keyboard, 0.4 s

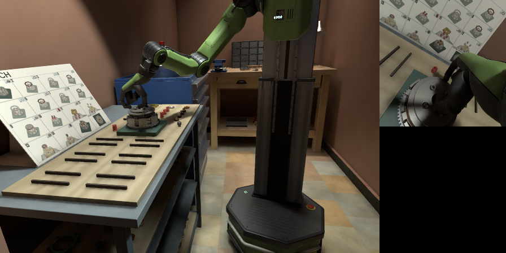R -218 209 880, 5 100 -8, -97 7 22, 15, tips 18 25 108, 19 65 107, 6 45 62, -11 44 56. Base. Camera 1121, -1 31 95, 100 5 0

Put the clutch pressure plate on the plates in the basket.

> d1 f9 l1 x15
